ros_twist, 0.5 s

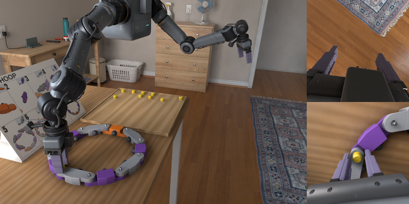R 228 -850 44, 0 0 -100, -44 90 0, 35. L 639 355 184, 21 28 -94, 57 -81 -11, 94. Base. Camera 762 -1337 561, -37 84 -40, 91 41 2

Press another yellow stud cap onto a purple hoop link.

right_twist: {linear: {x: 0.015, y: 0.033, z: 0.059}, angular: {x: 0.00, y: 0.00, z: 0.03}}
right_gripper: {position: 0.035}
left_twist: {linear: {x: 0.000, y: 0.000, z: 0.000}, angular: {x: 0.00, y: 0.00, z: 0.00}}
left_gripper: {position: 0.094}
cmd_vel: {linear: {x: 0.000, y: 0.000}, angular: {z: 0.000}}
